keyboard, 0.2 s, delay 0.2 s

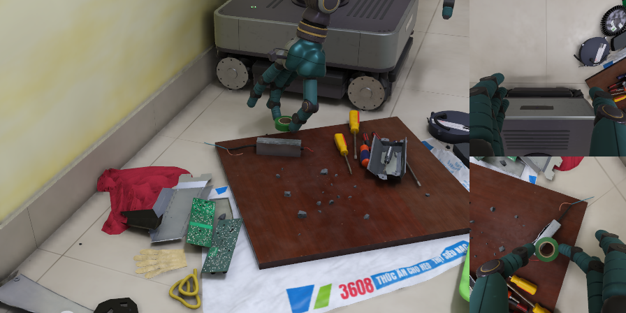R 124 835 1574, -28 95 -16, -51 0 86, 55, tips 0 -45 232, 37 125 232, 0 38 234, -37 124 232. L 683 625 1958, 0 100 0, -39 0 -92, 202, tips 0 120 232, 37 -117 234, 0 -117 234, -37 -117 234. Camera 963, -1 52 85, 100 3 0

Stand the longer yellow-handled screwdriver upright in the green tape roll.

R> a19 f2 s18 q8 x15
